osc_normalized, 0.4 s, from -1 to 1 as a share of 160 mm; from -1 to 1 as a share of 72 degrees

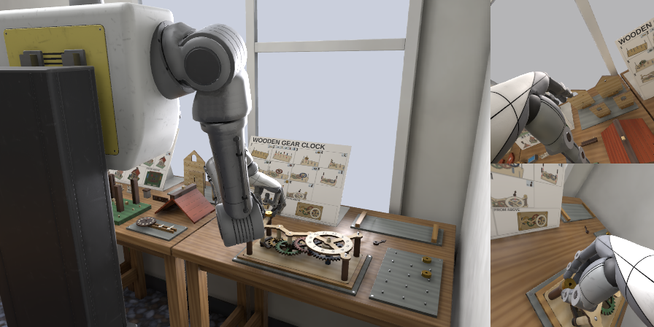R 540 -209 95, 1 2 -100, 30 -95 -1, 15, tips 16 34 134, 26 65 135, 6 67 135, -11 46 60. L 649 203 370, 0 0 -100, -100 0 0, 104, tips 9 10 133, 25 -112 135, 6 -113 135, -11 -113 131. Base. Camera -565 -525 607, 90 32 -29, 33 -94 -2

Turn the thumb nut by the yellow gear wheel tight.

[0.000, 0.006, 0.000, 0.000, -0.001, -0.238, 0.99, -0.007, 0.006, 0.000, 0.000, 0.000, 0.000, 0.000, 0.000, 0.000, 0.000, 0.000, 0.000, 0.002, 0.003, -0.002, 0.000, 0.000, 0.000, -1.00, 0.000, 0.000, 0.000, 0.000, 0.000, 0.000, 0.000, 0.000, 0.000, 0.000, 0.000, 0.000, 0.000, 0.000, 0.000]
